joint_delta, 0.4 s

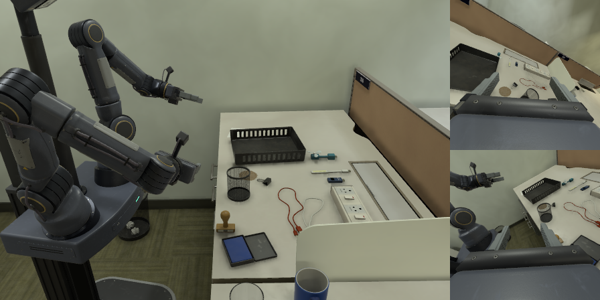R joints 3 20 1 109 53 68 76, 414 -53 321, -2 93 -37, 95 -9 -29, 66. L joints 55 -19 -17 136 85 60 68, 315 423 345, 97 3 -24, 13 -91 40, 110. Torso joints 535. Camera 716 -872 796, -20 87 -45, 98 21 -3

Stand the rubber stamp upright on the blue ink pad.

R396569486506432271563500
